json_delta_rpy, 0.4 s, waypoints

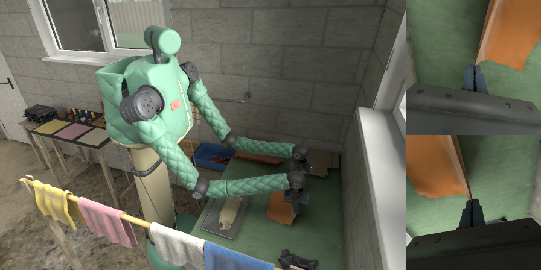R 827 -69 924, 14 0 -99, 99 0 14, 3. L 826 169 924, 14 0 -99, -99 -1 -14, 3. Base. Camera 780 -1052 1974, -36 77 -53, 92 39 -6

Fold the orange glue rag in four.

{"right": {"position": {"x": 25.3, "y": 1.6, "z": -19.5}, "rotation": {"roll": -0.4, "pitch": -0.4, "yaw": 0.0}, "grip": 0.03}, "left": {"position": {"x": 25.4, "y": 1.9, "z": -19.2}, "rotation": {"roll": 0.3, "pitch": -0.3, "yaw": 0.0}, "grip": 0.04}, "base": {"forward": -0.1, "left": 0.0, "turn_left": 0.0}}
